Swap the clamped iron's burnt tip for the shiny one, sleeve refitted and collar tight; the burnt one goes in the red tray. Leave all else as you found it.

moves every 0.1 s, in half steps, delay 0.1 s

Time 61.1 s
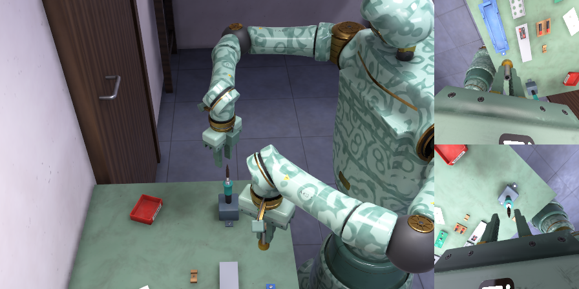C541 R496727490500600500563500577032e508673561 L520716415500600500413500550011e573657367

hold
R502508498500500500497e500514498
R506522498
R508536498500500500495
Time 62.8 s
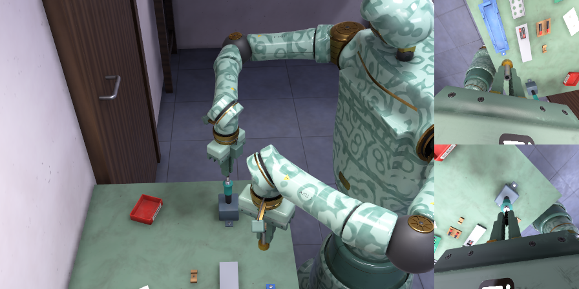C541 R498737489500600500563500577008e508680561 L520716415500600500413500550011e573657367

R500466502
R500460502
R500450502
R494448502500498502500
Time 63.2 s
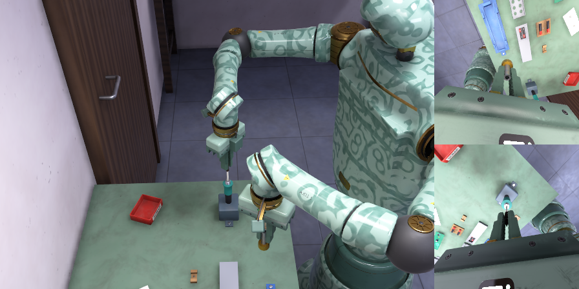C541 R498730489500600500563500577008e508676561 L520716415500600500413500550011e573657367

R478460503502490508500
R458480506503482516500
R443498509503476522500
R435506511503474524500
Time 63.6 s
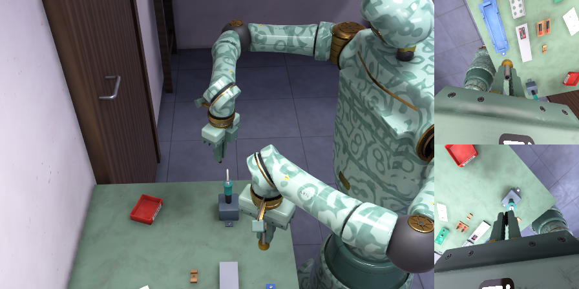C541 R492723490492600501556504583008e508670561 L520716415500600500413500550011e573657367

R431510513503474524500
R431510511503472526500
R433510509501472526500e503510514
R435510509501472524500e503514514
